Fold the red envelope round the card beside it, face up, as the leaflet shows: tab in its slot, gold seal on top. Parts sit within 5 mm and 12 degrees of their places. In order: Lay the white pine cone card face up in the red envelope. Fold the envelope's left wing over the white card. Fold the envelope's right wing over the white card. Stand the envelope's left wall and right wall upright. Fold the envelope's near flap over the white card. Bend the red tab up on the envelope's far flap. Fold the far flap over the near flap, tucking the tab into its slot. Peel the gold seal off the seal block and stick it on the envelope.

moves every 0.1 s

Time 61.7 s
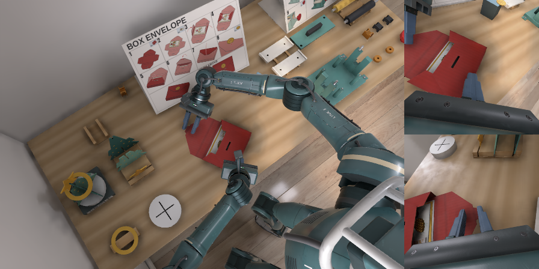C573 R487763336469573439413504548027e572705343 L533755308514574566598500479000e480696214

R504503499502500503500
R504502499503499504500
R504502499503499505500
R504502499503500505500
R503501500503500505500
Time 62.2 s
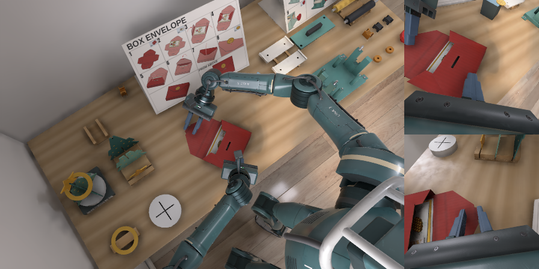C573 R488763335462573443413493548026e578706346 L533755307514574566598500479000e480696214

R503501500503500505500
R502501500502500505500
R502501500
hold
hold
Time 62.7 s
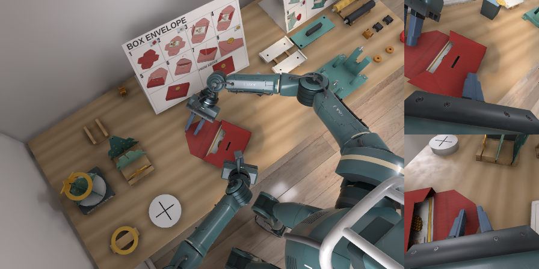C573 R489762335457572445413485548026e583706347 L533755307514574566598500479000e480696214

hold
R498497506499506498474
R497494511498513497500
R497495515497514497500
R498499515497513497500
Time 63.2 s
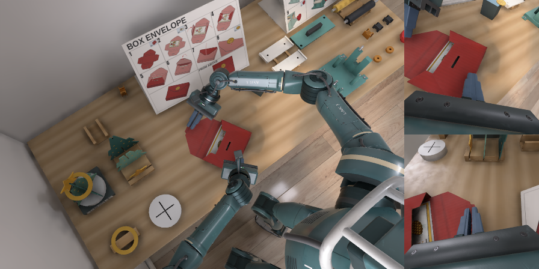C573 R488760338452572449421490560005e585705348 L533755308514574566598500479000e480696214

R498501516497512497500
R498502516498512497500
R499502513498512497500
R500503510497512497500
R501504509497512496500
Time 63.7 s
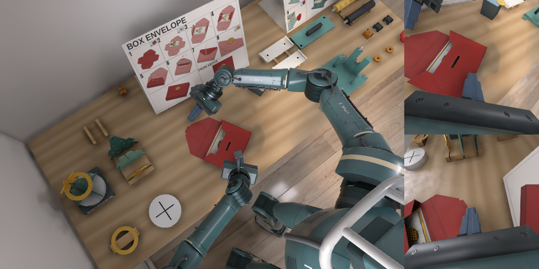C573 R488761346445572459438498579000e589704350 L533755308514574566598500479000e480696214

R501505508498511497500
R501507506499506498500
R501509502499502499500
R501506498
R504503496
